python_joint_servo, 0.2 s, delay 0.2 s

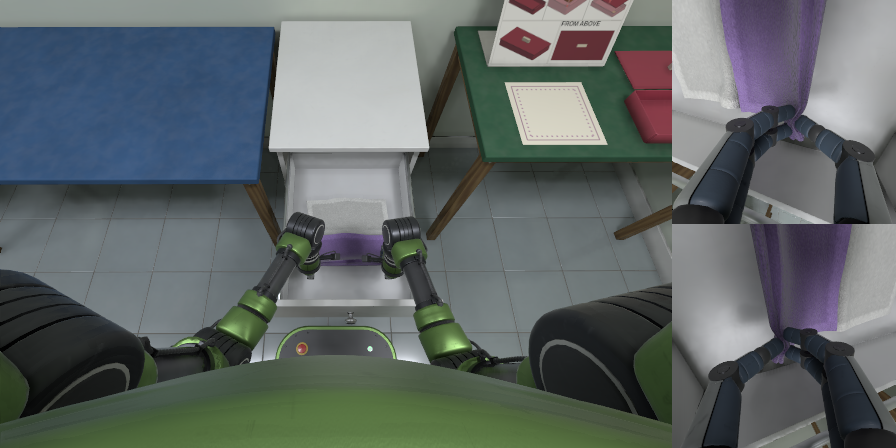R joints -12 -9 89 5 -102 13, 385 -155 664, 31 0 -95, 95 -2 31, 0, tips 0 -9 144, 12 7 146, -12 7 147. L joints -25 -4 84 9 -100 25, 393 74 664, 31 0 -95, -95 1 -31, 0, tips 0 20 143, 12 3 145, -12 4 144. Torso joints 628. Base. Head 0 66. Camera 91 0 1610, 40 0 -91, 0 -100 0
right.servo_j([-0.212, -0.157, 1.558, 0.091, -1.775, 0.227])
right.gripper.move(0.000)
right.move_thumb(0.000, -0.009, 0.144)
right.move_index(0.012, 0.007, 0.146)
right.move_middle(-0.012, 0.007, 0.147)
left.servo_j([-0.443, -0.067, 1.468, 0.158, -1.750, 0.432])
left.gripper.move(0.000)
left.move_thumb(0.000, 0.020, 0.143)
left.move_index(0.012, 0.003, 0.145)
left.move_middle(-0.012, 0.004, 0.144)
torso.move(0.628)
base.move(0.000, 0.000, 0.000)
head.move(0.001, 1.153)

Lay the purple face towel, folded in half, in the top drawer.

right.servo_j([-0.214, -0.162, 1.537, 0.097, -1.774, 0.227])
right.move_thumb(0.000, 0.017, 0.128)
right.move_index(0.012, -0.015, 0.134)
right.move_middle(-0.012, -0.017, 0.134)
left.servo_j([-0.447, -0.071, 1.446, 0.170, -1.748, 0.434])
left.move_thumb(0.000, -0.002, 0.133)
left.move_index(0.012, 0.021, 0.133)
left.move_middle(-0.012, 0.021, 0.134)
head.move(-0.001, 1.154)
